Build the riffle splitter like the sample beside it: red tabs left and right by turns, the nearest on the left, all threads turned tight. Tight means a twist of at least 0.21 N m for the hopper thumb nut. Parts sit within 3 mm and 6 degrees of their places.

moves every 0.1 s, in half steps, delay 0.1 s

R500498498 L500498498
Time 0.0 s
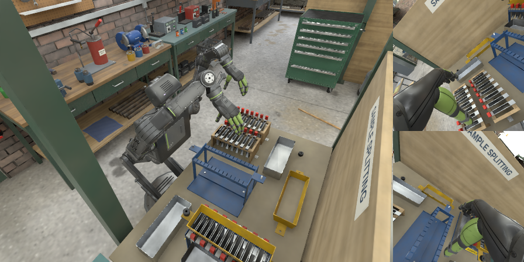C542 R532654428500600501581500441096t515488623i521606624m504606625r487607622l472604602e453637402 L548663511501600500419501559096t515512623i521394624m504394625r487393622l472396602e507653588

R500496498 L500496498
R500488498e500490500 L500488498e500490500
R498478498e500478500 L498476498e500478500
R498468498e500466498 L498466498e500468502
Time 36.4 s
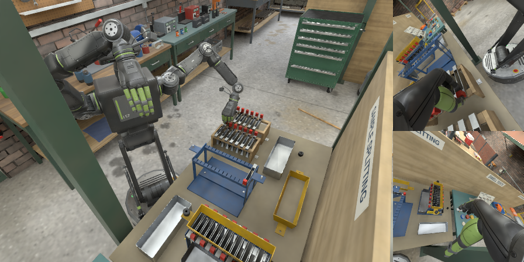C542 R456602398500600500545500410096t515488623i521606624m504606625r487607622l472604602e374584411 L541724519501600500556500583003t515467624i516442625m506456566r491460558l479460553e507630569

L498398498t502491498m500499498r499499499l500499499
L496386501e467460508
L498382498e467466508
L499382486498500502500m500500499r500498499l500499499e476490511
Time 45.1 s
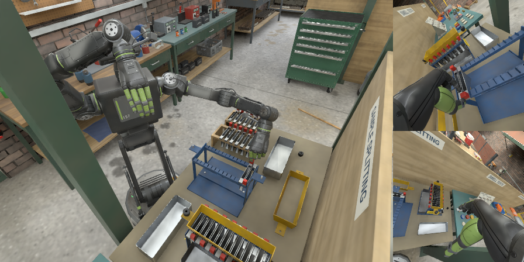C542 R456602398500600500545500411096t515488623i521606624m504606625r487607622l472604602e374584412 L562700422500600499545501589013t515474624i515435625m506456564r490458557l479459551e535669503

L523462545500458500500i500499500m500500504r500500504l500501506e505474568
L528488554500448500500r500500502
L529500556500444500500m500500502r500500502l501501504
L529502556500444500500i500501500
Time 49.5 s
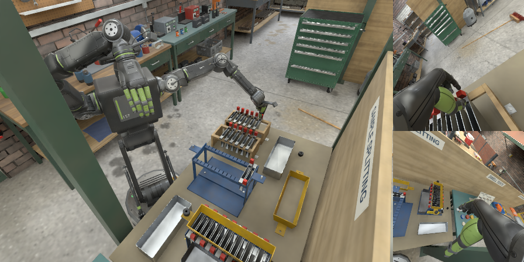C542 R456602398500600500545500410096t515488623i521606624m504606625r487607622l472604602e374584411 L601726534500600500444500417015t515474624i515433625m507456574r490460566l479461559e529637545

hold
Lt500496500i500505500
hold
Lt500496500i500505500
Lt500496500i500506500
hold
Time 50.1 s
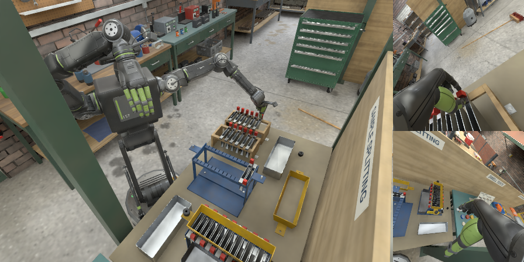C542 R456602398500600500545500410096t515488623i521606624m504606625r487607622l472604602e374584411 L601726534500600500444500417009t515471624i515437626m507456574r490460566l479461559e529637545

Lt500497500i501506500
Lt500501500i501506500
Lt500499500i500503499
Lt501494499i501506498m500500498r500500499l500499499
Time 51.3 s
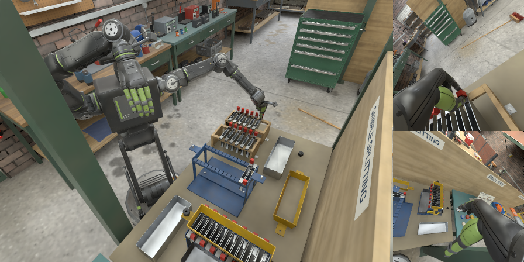C542 R456602398500600500545500410096t515488623i521606624m504606625r487607622l472604602e374584411 L601726534500600500444500417003t515467624i517443626m507456568r491460561l479460554e529637545

L498426500m500500497r499499498l500499498
L496402501
L496384501
L496378501i501509497m500499498r500499499l500499499
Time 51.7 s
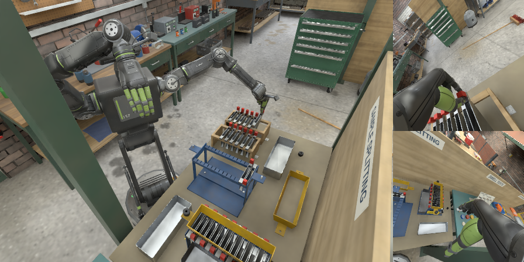C542 R456602398500600500545500410096t515488623i521606624m504606625r487607622l472604602e374584411 L601712534501600500444501417003t515468624i516444625m507456565r490460558l479460552e526629547

L495378493498504500500
L490380481498510500500
L482398459500524502500m500500499r500499499
L471430430500542500500
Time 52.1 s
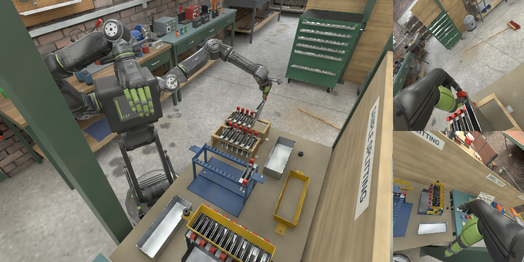C542 R456602398500600500545500410096t515488623i521606624m504606625r487607622l472604602e374584411 L600686532501600500441500419004t515468624i516444625m507455563r490459557l478459551e520619551

L465458411500552500500
L464474407500556500500
L464482407498556500500
L464484409498556500500
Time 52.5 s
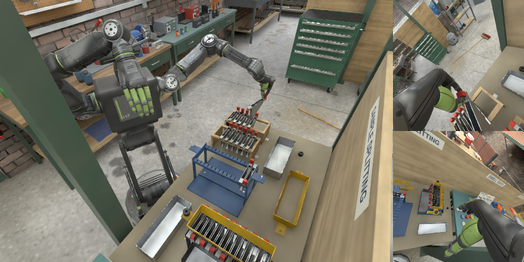C542 R456602398500600500545500410096t515488623i521606624m504606625r487607622l472604602e374584411 L593675514501600501416501446004t515468624i516444625m507455563r490458556l478459551e516614553

L464482407498556502500
L464482407498554502500
L462482407498554500500e511510492
L462482409498556500500
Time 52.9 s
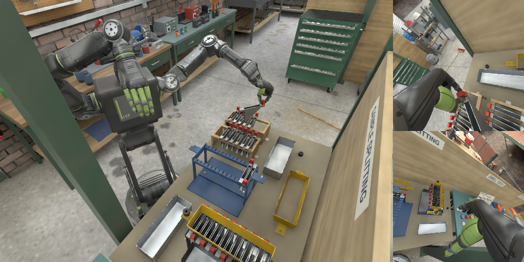C542 R456602398500600500545500410096t515488623i521606624m504606625r487607622l472604602e374584411 L586672494500600500401500485004t515468624i516444625m507455563r490458556l478459551e517616553

L463484411498556500500
L463484411498554500500
L459486414500554500500
L460488416500556500500
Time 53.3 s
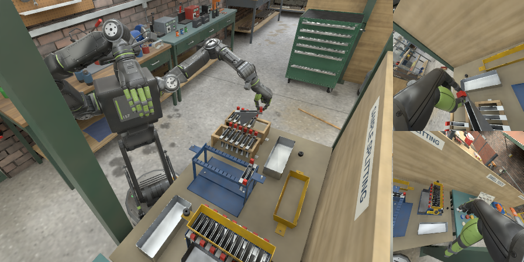C542 R456602398500600500545500410096t515488623i521606624m504606625r487607622l472604602e374584412 L578669474501600500404501527004t515468624i516444625m507455563r490458556l478459551e521620550

L460490420498554500500
L462490426498550500500e533550467
L463490434500546500500e527532462
L464492438500546502500e514486465
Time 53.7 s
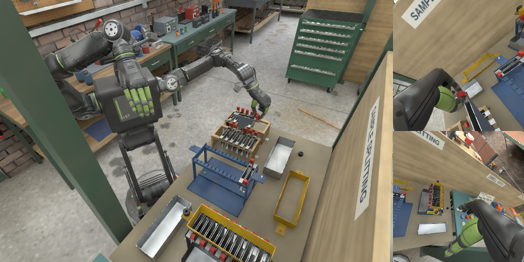C542 R456602398500600500545500411096t515488623i521606624m504606625r487607622l472604602e374584412 L570667456501600500423501563004t515468624i516444625m507455563r490458556l478459551e528630544

L461492436498548500500e505456462
L456490429498552500500
L454492427498554500500
L454494427498554500500
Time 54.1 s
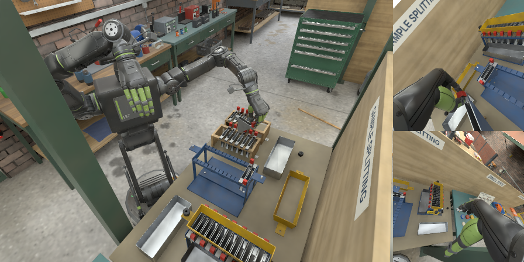C542 R456602398500600500545500410096t515488623i521606624m504606625r487607622l472604602e374584412 L562667441500600500451500587004t515468624i516444625m507455563r490458556l478459551e530623536

L454496427498554500500t502488497i501508498r500499499
L452496430498556500500
L452494430498556500500
L452494430498556500500
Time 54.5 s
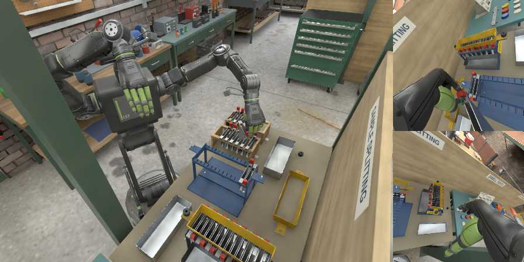C542 R456602398500600500545500410096t515488623i521606624m504606625r487607622l472604602e374584412 L552667425500600500491500600004t515468625i516444626m507455563r490457556l478459551e532617522

L452494428500556500500
L452498428500556500500
L452506430498554500500
L463540444498544500500
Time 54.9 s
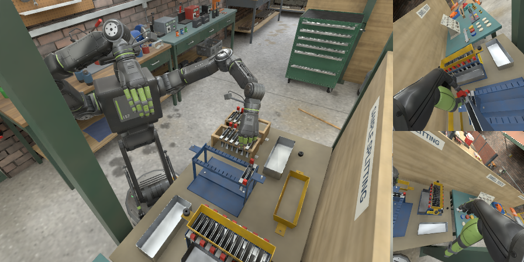C542 R456602398500600500545500410096t515488623i521606624m504606625r487607622l472604602e374584412 L542667409500600501533499594004t515468625i516443626m507455563r490457556l478459551e532616502

L476580462500530498500
L488598480500516498500
L497592494
L500572502
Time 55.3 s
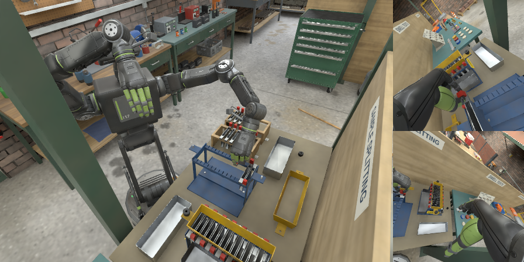C542 R456602397500600500545500410096t515488623i521606624m504606625r487607622l472604602e374584412 L537682399500600500555500583004t515468625i516443626m507455563r490457556l478459551e533623489

L500548502500500500500e499514486
L498526500e497502484
L496512499e497500486
L498506500e499502492
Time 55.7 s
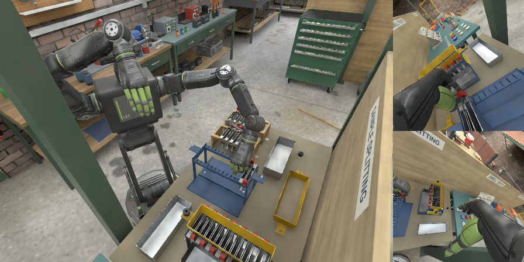C542 R456602398500600500545500411096t515488623i521606624m504606625r487607622l472604602e374584412 L537694399500600500556500583004t516468625i516443626m507455563r490457556l478459551e533627487

Le499502496
hold
hold
hold
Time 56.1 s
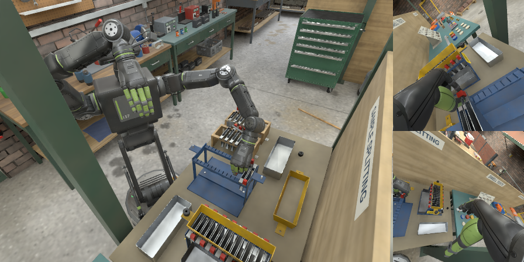C542 R456602398500600500545500410096t515488623i521606624m504606625r487607622l472604602e374583412 L538696399500600500556500583004t516468625i516443626m507455563r490457556l478459551e533627486

hold
L501506496502502502500
L509516492505504505500e481492453
L505518495e482490459
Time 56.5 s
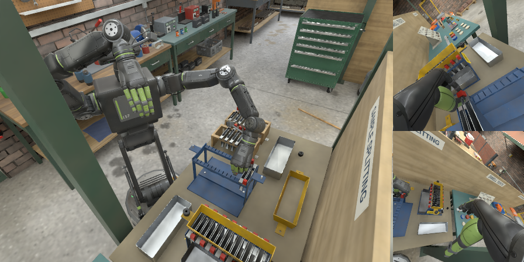C542 R456602398500600500545500411096t515488623i521606624m504606625r487607622l472604602e374584412 L538696398499600501556500583004t516468625i516443626m507455563r490457556l478459551e533627485

L500512498500500500500e492496481
L496508503i502510496e499502492
Le497500496
hold
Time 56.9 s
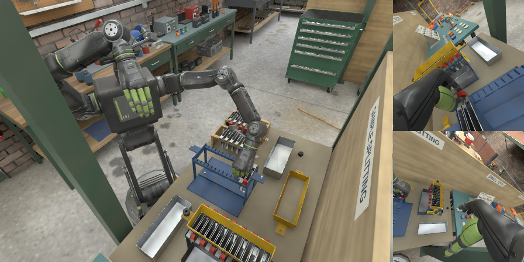C542 R456602397500600501545500410096t515488623i521606624m504606625r487607622l472604602e374584412 L539700397497600502557500582004t516468625i516443626m507455563r490457556l478459551e531626480

hold
hold
hold
hold
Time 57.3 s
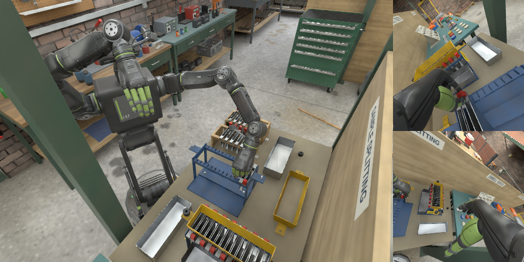C542 R456602398500600500545500411096t515488623i521606624m504606625r487607622l472604602e374584412 L539700398497600502557500582004t516468625i516444625m507455563r490457556l478459551e531626480

hold
Li501508497
hold
hold
hold
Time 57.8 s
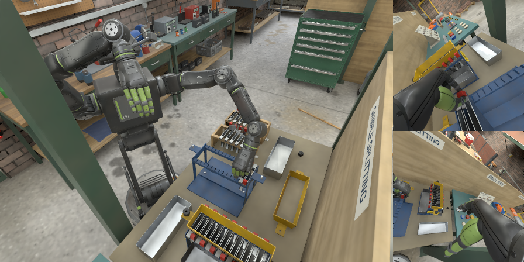C542 R456602398500600500545500410096t515488623i521606624m504606625r487607622l472604602e374584412 L539700398497600502557500582004t516468625i516443625m507455563r490457556l478459551e531626480

hold
R496504501 L498496500
R496512501e504514499 Le499512496
R496520501e504526501 Le498518498
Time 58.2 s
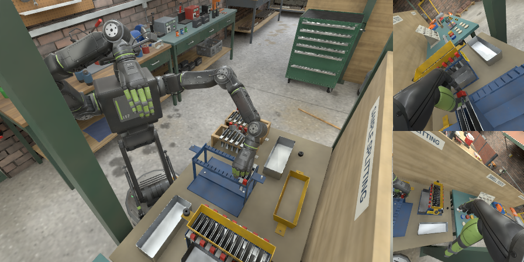C542 R456602398500600500545500411096t515488623i521606624m504606625r487607622l472604602e374584412 L539700398497600502557500582004t516468625i516443625m507455563r490457556l478459551e531626480

R496526503e504532501 Le496520501
R496528503e504534501 Le496518499
R496532503e504536499 L498494500500500500500e496522499
R496532501e504538499 Le496522499
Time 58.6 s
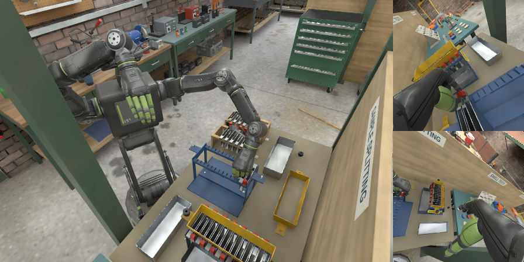C542 R456609398500600500545500410096t515488623i521606624m504606625r487607622l472604602e374590412 L539701398497600502557500582004t516468625i516443625m507455563r490457556l478459551e530629481

R496530501e504534499 Le496520499
R496526501e502530500 L496498501e496518499
R496518501e502522500 Le496514499
R496510501e502512500
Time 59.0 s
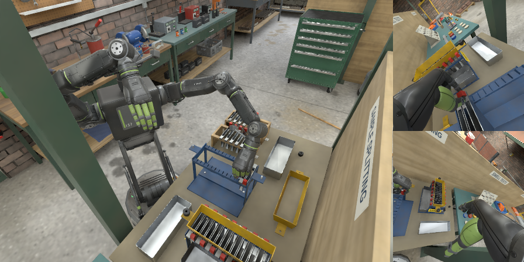C542 R456616398500600500545500411096t515488623i521606624m504606625r487607622l472604602e374597412 L539701397497600502557500582004t516468625i516443625m507455563r490457556l478459551e529633481

hold
hold
hold
hold
hold
